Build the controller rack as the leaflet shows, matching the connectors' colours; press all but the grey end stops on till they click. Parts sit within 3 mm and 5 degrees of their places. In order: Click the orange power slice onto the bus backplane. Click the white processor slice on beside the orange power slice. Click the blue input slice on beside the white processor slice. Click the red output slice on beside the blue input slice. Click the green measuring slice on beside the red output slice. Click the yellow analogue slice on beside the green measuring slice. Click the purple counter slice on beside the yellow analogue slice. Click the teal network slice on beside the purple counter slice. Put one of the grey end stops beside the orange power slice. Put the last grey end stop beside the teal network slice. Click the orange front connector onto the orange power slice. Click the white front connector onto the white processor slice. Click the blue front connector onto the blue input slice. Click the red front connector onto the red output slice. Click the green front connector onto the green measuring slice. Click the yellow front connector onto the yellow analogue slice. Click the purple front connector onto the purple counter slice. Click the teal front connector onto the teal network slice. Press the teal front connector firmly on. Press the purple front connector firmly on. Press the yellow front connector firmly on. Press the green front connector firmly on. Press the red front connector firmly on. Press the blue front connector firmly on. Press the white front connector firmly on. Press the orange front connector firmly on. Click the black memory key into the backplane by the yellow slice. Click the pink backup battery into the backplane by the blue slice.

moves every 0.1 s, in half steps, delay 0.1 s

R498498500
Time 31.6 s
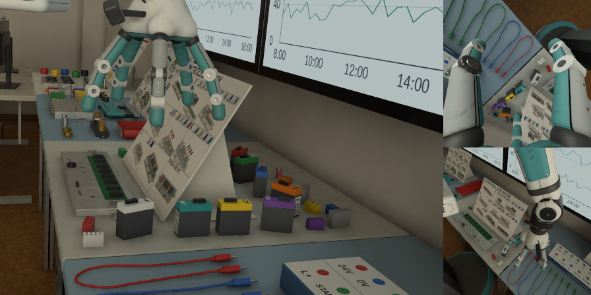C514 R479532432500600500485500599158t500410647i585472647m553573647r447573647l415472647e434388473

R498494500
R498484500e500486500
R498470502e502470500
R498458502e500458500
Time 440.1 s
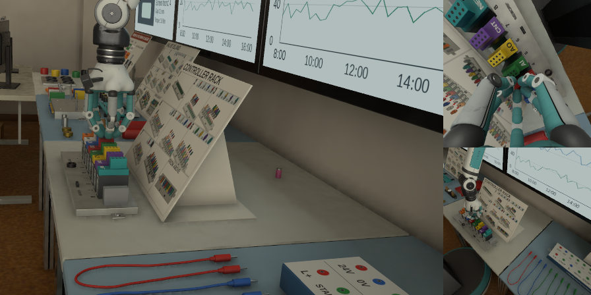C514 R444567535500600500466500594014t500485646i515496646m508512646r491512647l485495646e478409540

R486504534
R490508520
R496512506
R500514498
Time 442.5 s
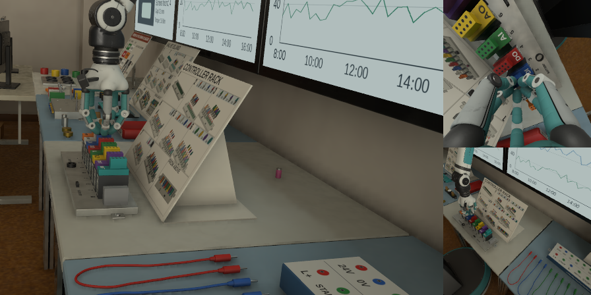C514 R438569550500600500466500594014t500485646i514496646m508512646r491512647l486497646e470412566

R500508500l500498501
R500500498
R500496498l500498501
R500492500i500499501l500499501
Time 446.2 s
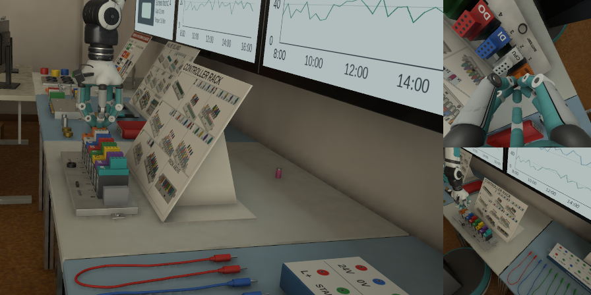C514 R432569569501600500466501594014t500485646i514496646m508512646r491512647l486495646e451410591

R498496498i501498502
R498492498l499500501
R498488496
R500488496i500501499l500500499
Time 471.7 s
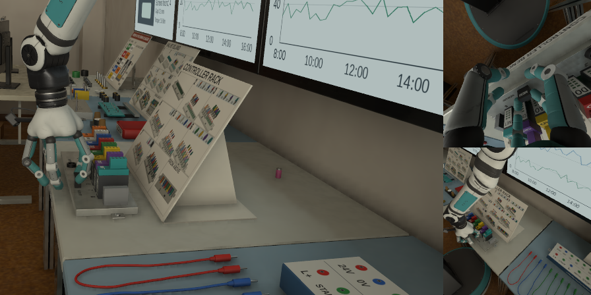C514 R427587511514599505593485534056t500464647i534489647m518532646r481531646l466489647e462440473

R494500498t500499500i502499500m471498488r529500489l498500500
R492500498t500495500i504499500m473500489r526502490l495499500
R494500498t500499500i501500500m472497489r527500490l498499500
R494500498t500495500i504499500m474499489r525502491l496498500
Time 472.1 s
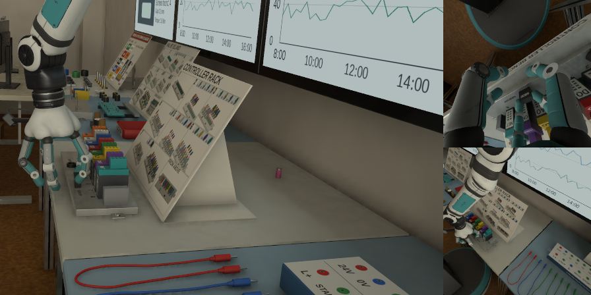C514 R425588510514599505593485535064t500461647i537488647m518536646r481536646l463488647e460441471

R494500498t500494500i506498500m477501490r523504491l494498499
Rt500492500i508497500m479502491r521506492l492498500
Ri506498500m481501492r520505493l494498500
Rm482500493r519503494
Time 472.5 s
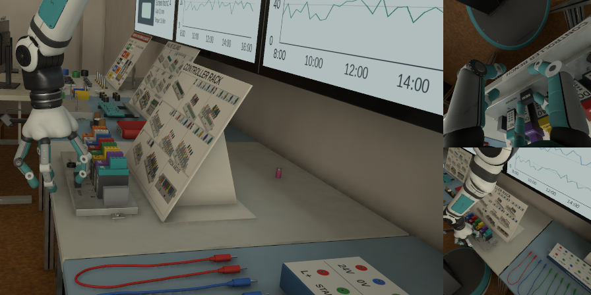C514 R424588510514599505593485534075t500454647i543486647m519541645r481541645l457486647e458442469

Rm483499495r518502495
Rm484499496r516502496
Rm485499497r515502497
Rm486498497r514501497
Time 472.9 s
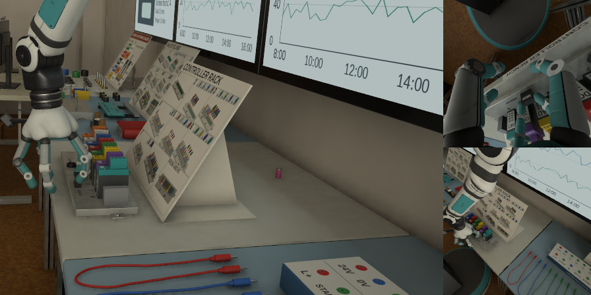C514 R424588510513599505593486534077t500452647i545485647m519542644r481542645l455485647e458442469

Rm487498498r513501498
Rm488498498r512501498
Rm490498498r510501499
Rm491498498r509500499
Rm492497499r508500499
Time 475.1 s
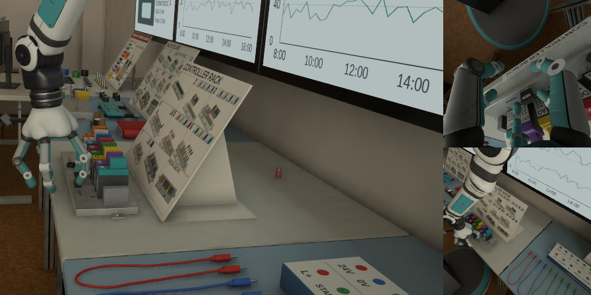C514 R424588510514599505593485535083t500450647i547484647m529540647r471540646l453484647e458441469

R490470498
R490468498
R494474498t500502500i498501500m499498500r501499500l502501500
R506484502500500502500t500506500i495502500m497495500r503496500l505502500
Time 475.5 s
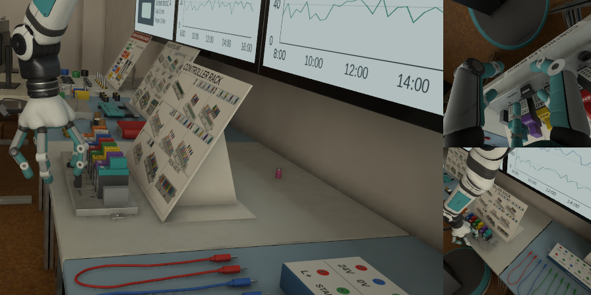C514 R423582510514599505593485535083t500450647i547484647m529540647r471540646l453484647e456437466

R518490508498500506500t500509500i492503500m495493500r505493500l508503500
R528496510496500508500t500511500i490503500m493491500r507491500l511504500
R532500514496502510500t500511500i489504500m493490500r507491500l511504500
R528504510498502508500t500511500i488504500m493490500r507491500l512504500
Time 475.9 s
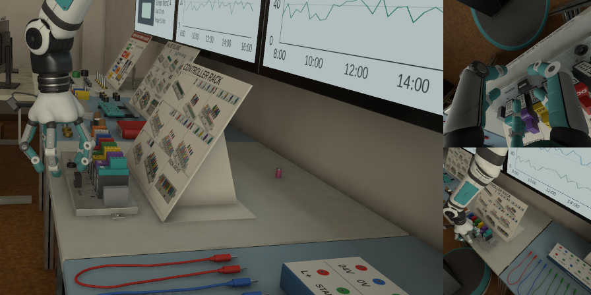C514 R427580511509599504593490534065t500461647i539487647m524533647r476533647l462488647e465433476

R518504508498500506500t500511500i488504500m493490500r507491500l512504500
R508502502t500511500i488504500m493490500r507492501l512504500
Rt500511500i488504500m492490500r508493501l512504500
R500500500t500512499i488504499m492490499r508492500l512504499
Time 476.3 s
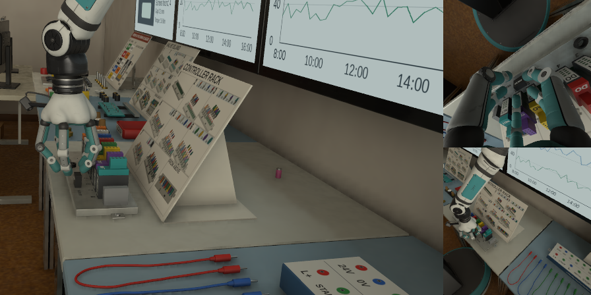C514 R431581512506600502594494534037t500474647i526492647m516522647r483521647l475492647e473430489

Rt500506499i494502499m496495499r504495499l506502499
Rt500506499i494502499m496495499r504495499l506502499
Rt500502499i497501498m498497498r502497498l504501498
Rt500508496i488504493m493490493r507490493l512504493
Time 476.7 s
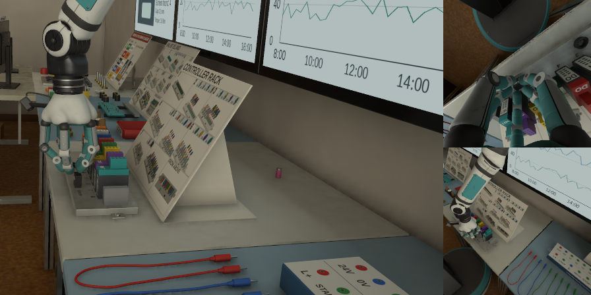C514 R431581512506600502594494534019t500483646i517495646m510514647r489515646l484495647e473430489

Rt500501500i498500500m499499500r501499500l501500500
Rt500501499i497501499m498497499r502497499l503501499
Rt500501499i498501499m498497499r502498499l503501499
Rt500498502i503499502m502502502r498502502l498499502
Rt500499501i501500501m500500501r500500501l499500501
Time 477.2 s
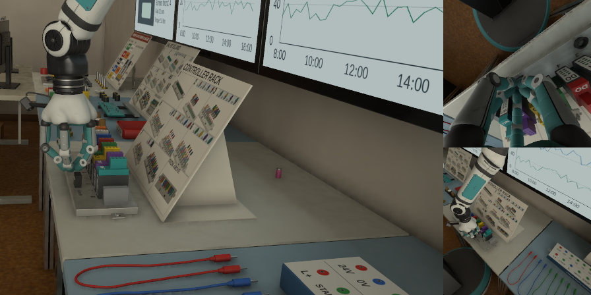C514 R431581512506600502594494534011t500485645i512496645m507510645r492511645l489496645e473430489

Rt500505497i492503495m495493495r505493495l508503495
Rt500500501i501500501m501501501r499501501l498499501
Rt500502500i498501499m499498499r501498499l502501499
Rt500500501i501500500r500500501l500500501
R500504500t500499501i502499502m502502502r499501502l497499502
R500508500m502503502
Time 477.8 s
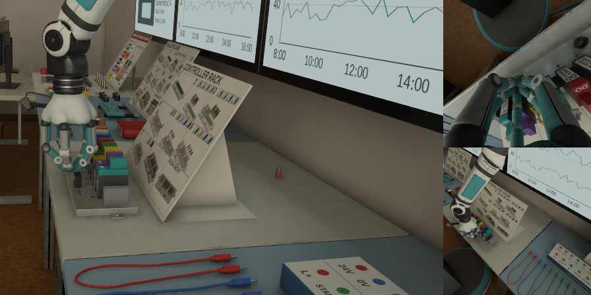C514 R431581512506600502594494534009t500487646i512496645m507509645r492511645l489497645e473430489

R498508500r499501501
R496506500
R498504500
R498504500
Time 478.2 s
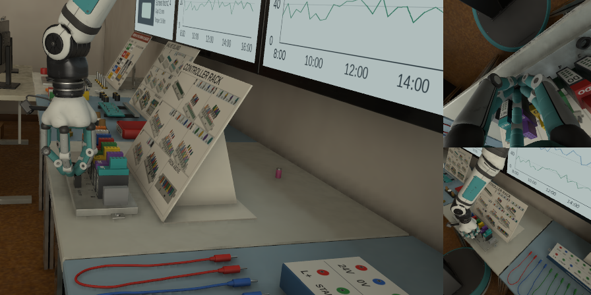C514 R431583512506600502594494534013t500485647i514495647m508511646r491512646l486496647e473432489

R498506500
R498508500
Rm501502501r500501501
Rr500502501
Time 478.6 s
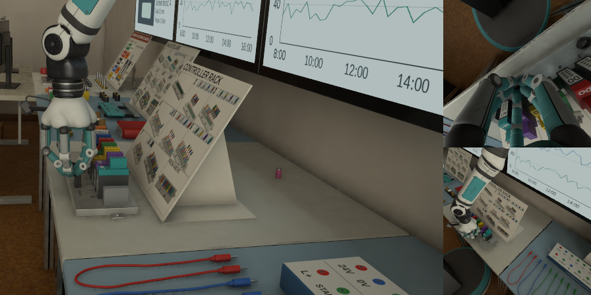C514 R431583512506600502594494534012t500485647i514495647m508511646r491511646l486495647e472432489

R498510500m501503501
R498514500
R498514500m501503502r500503502
Rm501504503
R498506500
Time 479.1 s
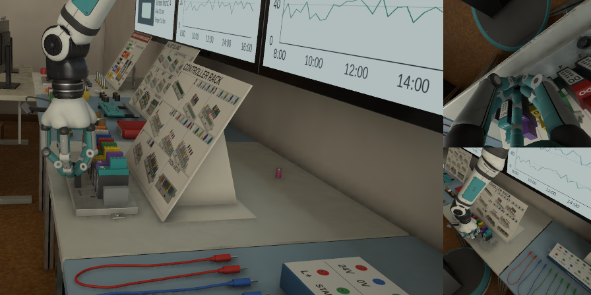C514 R431583512507600502594493534012t500485647i514495647m509511645r491511645l486495647e472433489

R498500500
R498496500m501504503
R498492500r500503502
R498490500r500501501
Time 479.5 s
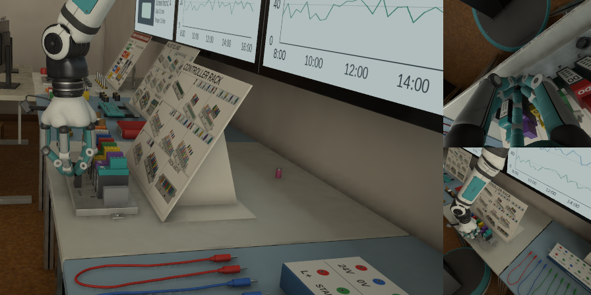C514 R431582512506600502594494534015t500485647i514495647m509514648r491513647l486495647e472432489

R498490500m500499499r500499500
R498492500m499498498r500498499
hold
Rm500499499r500499499
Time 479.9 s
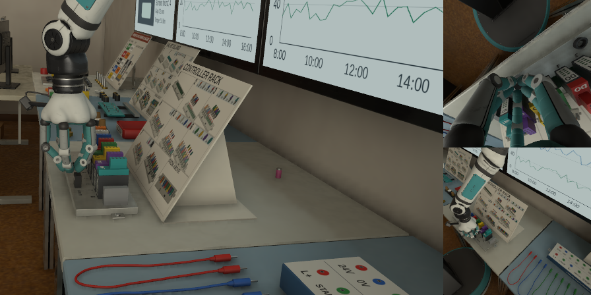C514 R430581512506600502594494534015t500485647i514495647m509513647r491513647l486495647e472430489

hold
R500496500
R500482500
R500466500t500499500i502500500m501501500r499501500l498499500
R500456504t500495500i505499500m503504500r497504500l495498500
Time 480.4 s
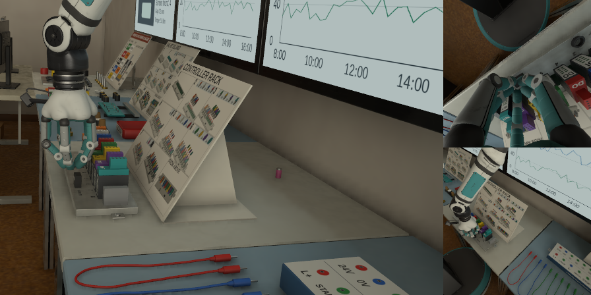C514 R431578512506600502594494534014t500485647i514495647m509512647r491512647l486495647e473428489

R502452510t500492500i508498500m505506500r495506500l492497500
R508458530500500502500t500489500i510497500m506508500r494509500l490497500
R511468548t500490500i510497500m506508500r494508500l490497500
R513478562500500502500
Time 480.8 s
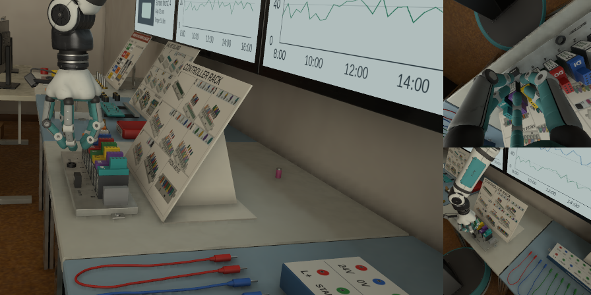C514 R432569517505600502594495534031t500476647i522493647m514519646r486519646l478493646e475418497

R511484566500500502500
R511488568498498502500
R511490570r499501500
R511492574500500502500
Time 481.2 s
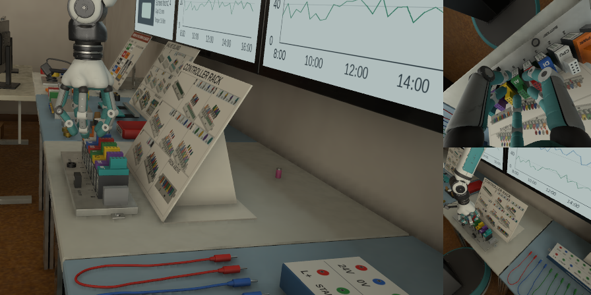C514 R435565532503600501594497535041t500471647i527491647m517523646r483523647l473491647e480413531

R511492576
R515492584502500502500
R515494594
R517494604
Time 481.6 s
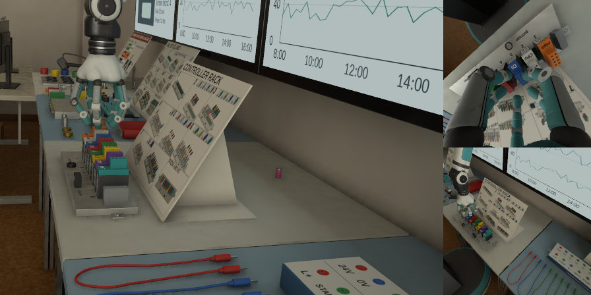C514 R438564550502600501594498534042t500471647i527491647m517523646r483523647l473491647e471407562

R519494614500498502500
R524494620
R528496622502498502500
R535500614
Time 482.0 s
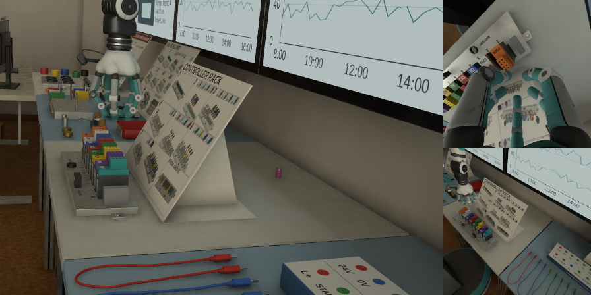C514 R442563576501600500594499535042t500471647i527491647m517523646r483524647l473491647e454400585

R545506603500498502500
R557512589
R565516575500502500500
R573520563
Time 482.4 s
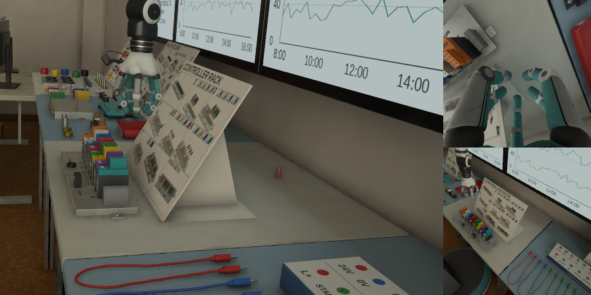C514 R453565599500600499593500536042t500471647i527491647m517523646r483524647l473491647e447400591

R587524549502502500500
R604524529
R614522503502496498500
R618520482504492496500
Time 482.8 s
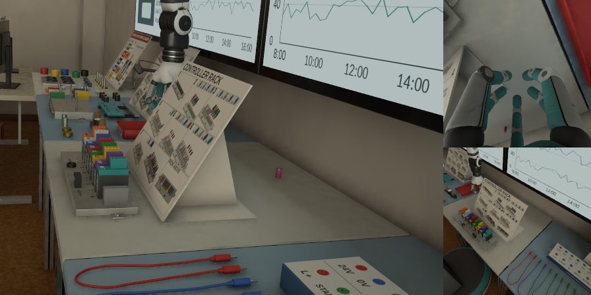C514 R474571608499600500594501535042t500471647i527491647m517523646r483524647l473491647e453409589

R615516459506492492500
R611512443506494488500
R607510433508494484500
R603508427508498480500
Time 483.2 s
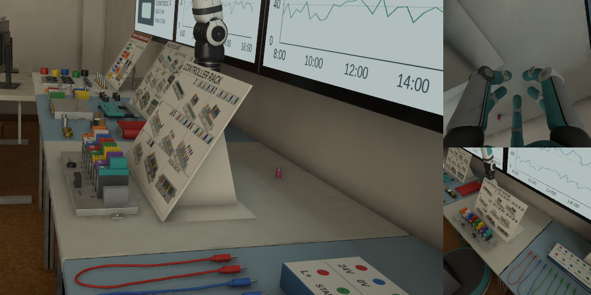C514 R500575600505600504591494540042t500471647i527491647m517523646r483524647l473491647e465416578

R601508423508506476500
R599508425508512474500
R595510425510516470500
R589514429512516468500
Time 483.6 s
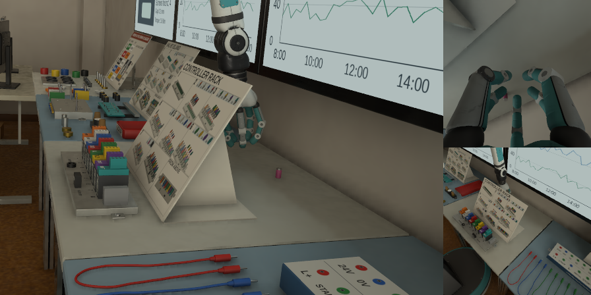C514 R523577584523597510591475534042t500471647i527491647m517523646r483524647l473491647e473421564

R573518439510512468500
R555520453506508472500
R534520470504504480500
R520514484502502486500
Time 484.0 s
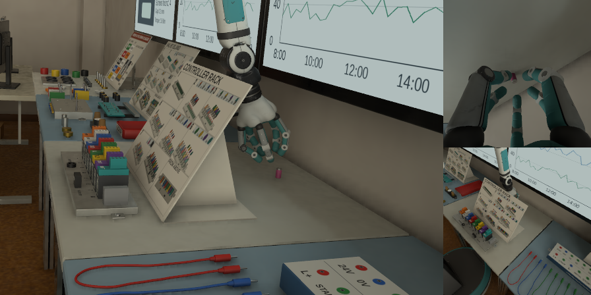C514 R539581573543589513586455525042t500471647i527491647m517523646r483524647l473491647e477429554

R508506492
hold
hold
hold
hold
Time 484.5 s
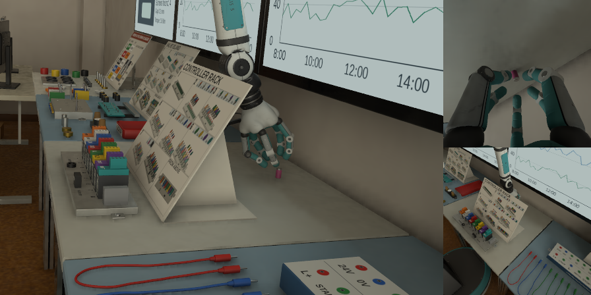C514 R541583571547587514584451524042t500471647i527491647m517523646r483524647l473491647e478432552

hold
hold
R498498498
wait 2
R504510496t500502500i498501500m499498500r501498500l502501500
R508524496t500503499i496501499m498497499r502497499l504501499
R510526498t500507498i491503497m495493497r505493497l508503497
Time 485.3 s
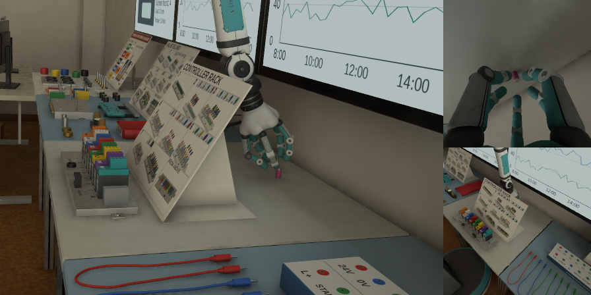C514 R541585571546588514584452524040t500472647i527492647m517522646r483523647l473491647e478433552

R510522502t500503500i498500500m499499500r501499500l502501500
R508514502t500500501
R504508500t500502499i497501499m498498499r502497499l503501499
Rt500501500i500500501m500500501r501499501l500500501
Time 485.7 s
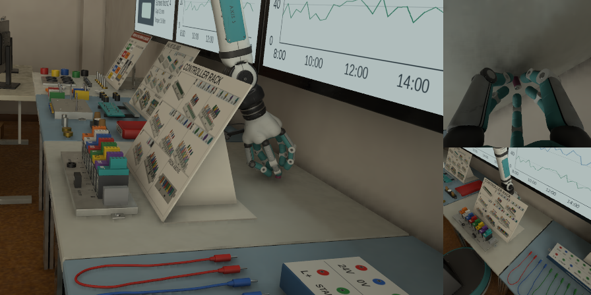C514 R544589572547587514584451524034t500475647i523492646m515520646r485520646l477493646e477440552

R500500498t500503499i497501499m499498499r502498499l503501499
Rt500499501i501500501m501502501r499502501l498499501
Rt500502501i498501501m499498501r501499501l502501501
Rt500503501i497501501r501498501l503501501
Rt500504500i496501500m498497500
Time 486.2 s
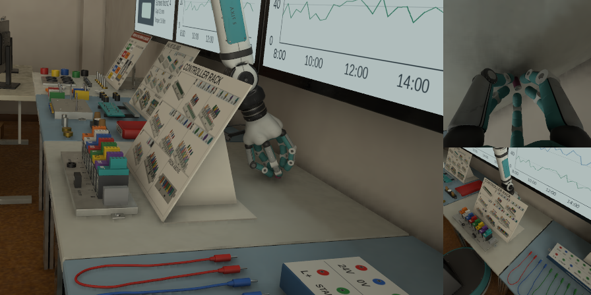C514 R544590572547587514584452524031t500477646i521493646m514519646r486519646l478493646e477441552

Rt500505500i495502500m497496500r503496500l505501500
Rt500505500i495502500m497496500r503496500l505501500
Rt500505500i495502500r503496500l505502500
Rt500505500i494502500m497496500r503496500l505502500
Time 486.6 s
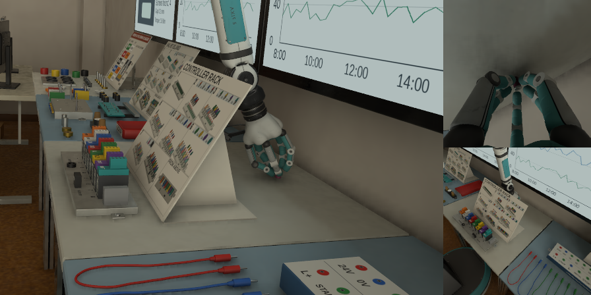C514 R544590572547587514584451524021t500483647i517495647m511515647r489515647l483494647e477440552

Rt500505500i494502500m497496500r503496500l505502500
Rt500505500i494502500m497496500r503495500l506502500
Rt500500499i499500499m500500499r501499499l506502499
Rt500504498i494502497m497496497r504495497l505501497
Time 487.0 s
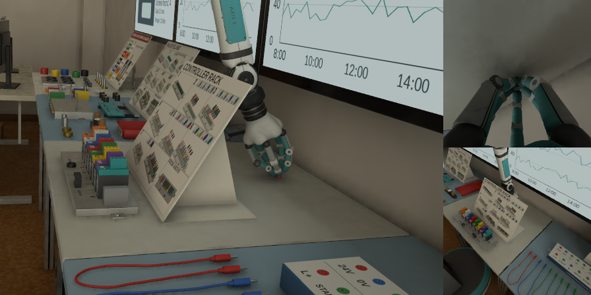C514 R544589572547587514584451524014t500487648i512496648m509513648r491513648l487496648e477440552

Rt500507495i489503493m494491494r507491493l509503493
hold
Rt500506497
hold
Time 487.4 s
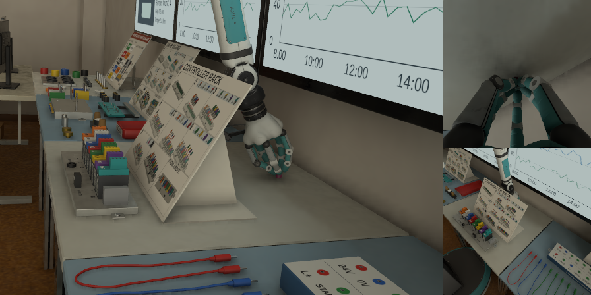C514 R544590572547587514584451524011t500488646i512496647m509512647r491512647l488496647e477440552

hold
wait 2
R498500498
hold
hold
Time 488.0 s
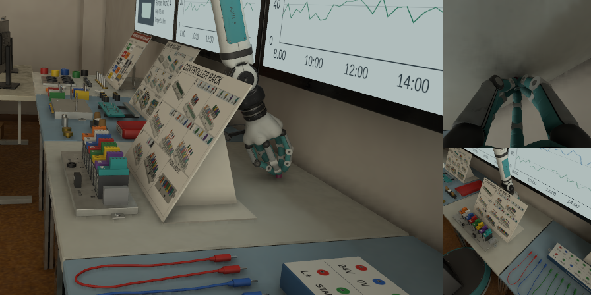C514 R544590572547587514584451524011t500488646i512496647m509512647r491512647l488496646e477440552

Rt500507497i488504493m493491495r507491494l509503495
R498494498t500507496i487504492m492490494r508490493l511504494
R498486498t500508495i485505491m492489493r509489492l512504493
R500474500
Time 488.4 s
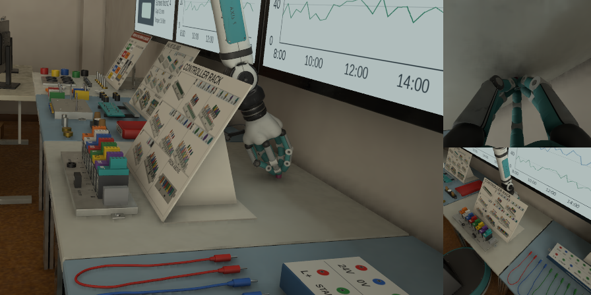C514 R544589572546587514584452524011t500488647i512496647m509512647r491512647l488496646e477440552

R500468500r509490493
R500476498i486505491
hold
hold
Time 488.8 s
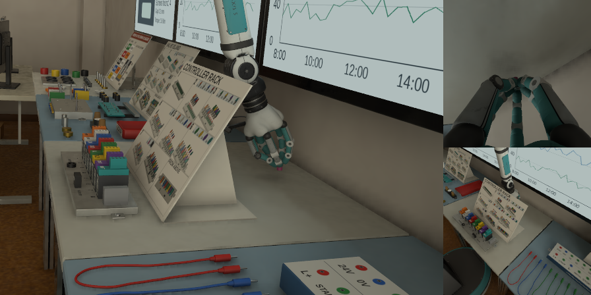C514 R544584572547587514584451524011t500488646i512496647m509511647r491512647l489496646e478435552

hold
R486486506500498506500
R470474518498498514500
R450470533494494522500
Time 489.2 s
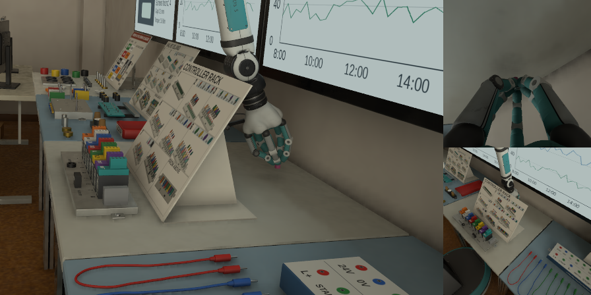C514 R542583573544589514585454525011t500488646i511496647m509511647r491512647l489496646e478433552

R429476545490490530500
R413480555490486534500
R399484565490484532500
R393488569490488528500
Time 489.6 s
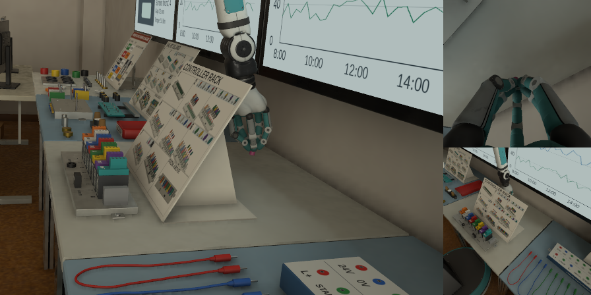C514 R525578583522597510590476535011t500488646i511496647m509511647r491512647l489496646e475424560

R389492567492494524500
R389492565494500520500
R387494563494504518500
R387492559494508514500
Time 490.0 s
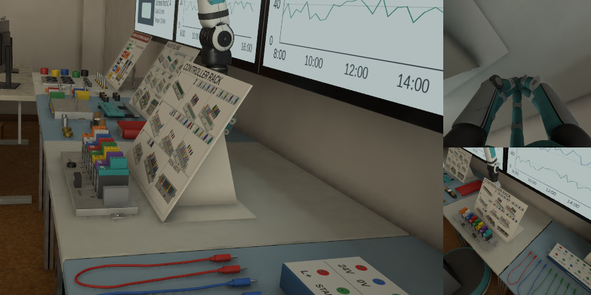C514 R500577598506600504592493539011t500488646i511496647m509511647r491512647l489496646e468419574

R383490551494508512500
R380486528496506508500
R382480505
R406482485
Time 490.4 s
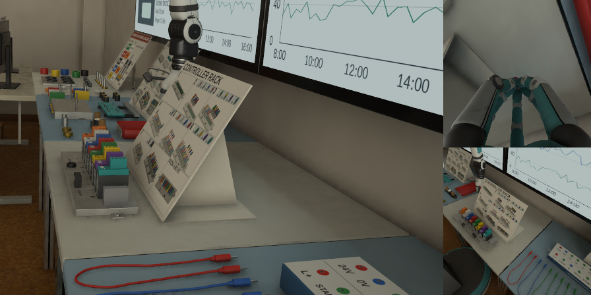C514 R474574607499600499594501534011t500488646i511496647m509511647r491512647l489496646e457414587

R436486477502498500500t500507496m492489492l511505493
R452488473502496500500
R454488473502496500500
R448486469502496498500
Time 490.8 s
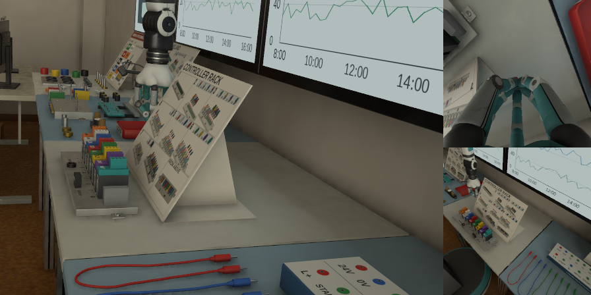C514 R460571602500600500593500536011t500488646i511496647m509511646r491512647l488496647e451408591

R429482451504496498500
R407478431506494496500
R401478421508498496500
R405480415508502494500
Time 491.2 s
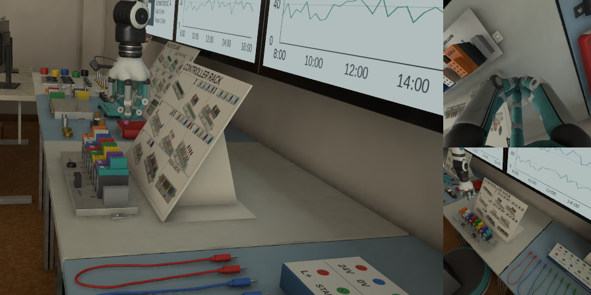C514 R443567590503600503592496539011t500488646i511496647m509511646r491512647l488496647e447404593

R415486413510504494500
R425494411510504492500
R439504411508504490500
R453514413506504488500
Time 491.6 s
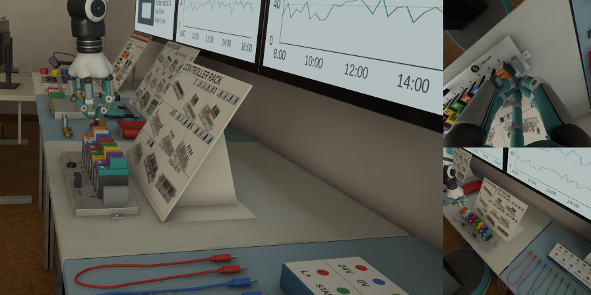C514 R426565571508599510593489536011t500488646i511496647m509511646r491512647l488496647e445408596

R467530412504504484500
R475544410502504480500
R487552424500504480500
R499554442498502480500
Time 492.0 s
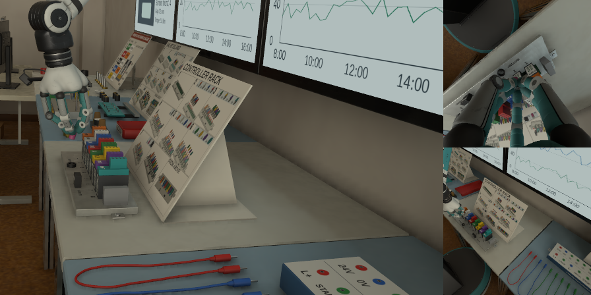C514 R419573552521597512591476533011t500488646i511496647m509511646r491512647l488496647e448432596

R504544462498500484500
R506532480500500490500
R506518492
R504506496
